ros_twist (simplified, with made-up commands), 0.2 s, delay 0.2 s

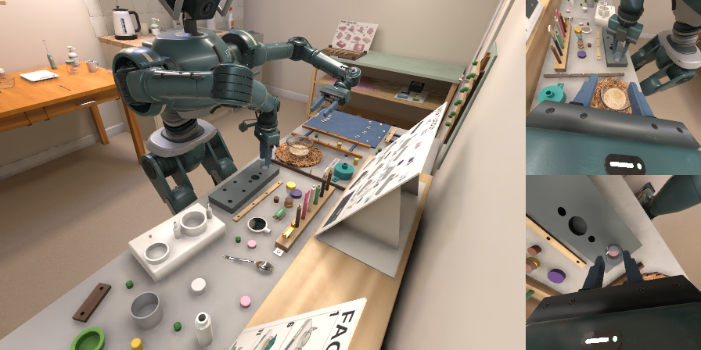R 283 67 64, -1 0 -100, -86 50 1, 33. L 367 309 196, -21 -85 -48, -97 26 -3, 54. Base. Camera 741 -650 605, -44 68 -59, 82 57 4

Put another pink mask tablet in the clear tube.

right_twist: {linear: {x: 0.027, y: -0.041, z: 0.069}, angular: {x: 0.00, y: 0.00, z: 0.00}}
right_gripper: {position: 0.047}
left_twist: {linear: {x: 0.000, y: 0.000, z: 0.000}, angular: {x: 0.00, y: 0.00, z: 0.00}}
left_gripper: {position: 0.054}
cmd_vel: {linear: {x: 0.000, y: 0.000}, angular: {z: 0.00}}
